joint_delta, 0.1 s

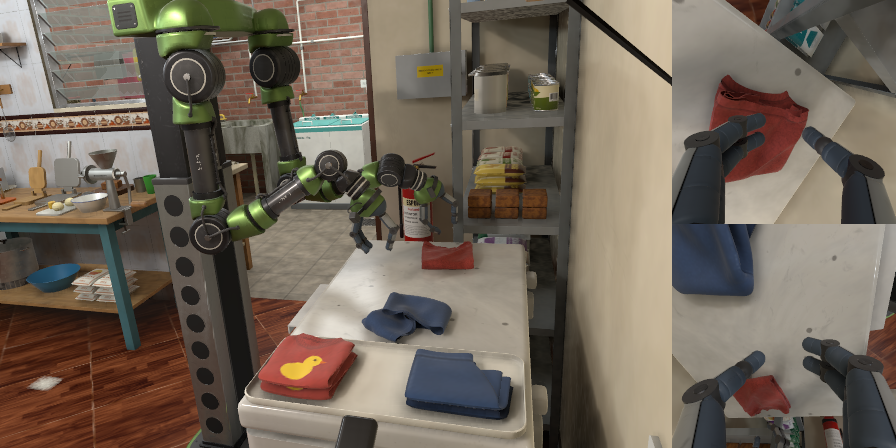R joints -17 -8 129 -11 -76 -155, 461 -113 134, 12 14 -98, -99 13 -10, 40, tips 0 -29 145, 12 28 147, -12 28 146. L joints -12 -1 108 -37 -55 -136, 589 194 90, 38 10 -92, 84 39 39, 40, tips 0 29 145, 12 -28 146, -12 -28 146. Torso joints 687. Base. Camera 790 -1316 598, -32 90 -30, 95 31 -9

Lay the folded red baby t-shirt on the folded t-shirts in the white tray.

R470524465497511514499t500500500i500500500m500500500 L522495525589479429501t500500500i500500500m500500500
